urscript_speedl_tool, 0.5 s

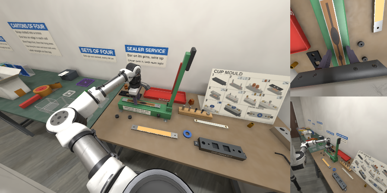R -56 453 486, 3 100 0, -25 1 -97, 46. Base. Camera 1339, 0 65 76, 100 0 0

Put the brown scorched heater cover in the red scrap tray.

speedl(in_tool([-0.001, 0.001, 0.022, 0.00, 0.00, 0.00]), a=5)
rq_move(240)
set_base([0.000, 0.000, 0.000])
